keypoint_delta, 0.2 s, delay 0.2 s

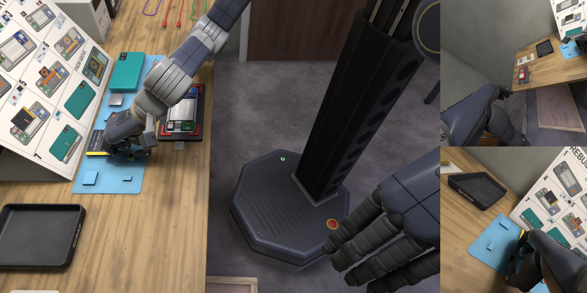R -208 557 384, 0 100 0, -100 0 0, 12, tips 17 28 106, 17 66 108, 7 44 74, -10 40 66, -22 40 59. L 167 304 117, 0 100 0, 89 0 45, 96, tips 15 12 123, 21 -106 124, 4 -106 125, -13 -107 122, -28 -104 102. Base. Camera 1420, -1 81 59, 100 1 0

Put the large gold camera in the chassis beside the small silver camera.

R500505500495500499504500499t500501500i500497500m500500500r500500500l500500500 L500500500500500500500500500 B500500500
